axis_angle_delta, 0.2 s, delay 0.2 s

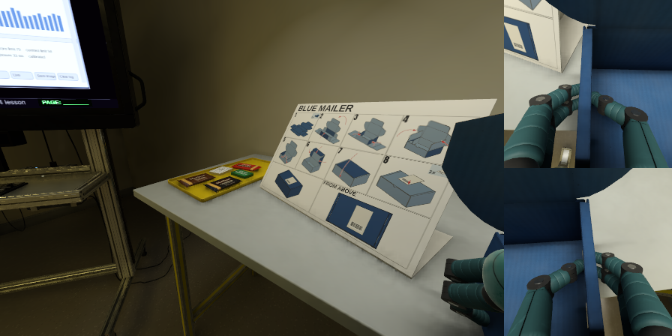R 487 -244 871, 65 -1 -76, 7 -100 6, 3, tips 0 -12 143, 12 8 146, -12 8 146. L 453 -6 873, 64 11 -76, 11 -99 -5, 4, tips 0 10 142, 12 -12 145, -12 -11 145. Base. Head 46 17. Camera 173 67 1071, 67 68 -30, 72 -70 0

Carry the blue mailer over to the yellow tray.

right position: 0.0 0.2 0.0; rotation: 0.70 0.40 0.60 0.2; gripper: 0.0; thumb: 0.0 1.7 -0.8; index: 0.0 -1.4 -0.7; middle: 0.0 -1.6 -0.8
left position: -0.1 -0.1 0.0; rotation: -0.37 0.38 -0.85 0.3; gripper: 0.0; thumb: 0.0 -1.4 -0.8; index: 0.0 1.4 -0.5; middle: 0.0 1.5 -0.6
base: -2.3 6.3 -2.1
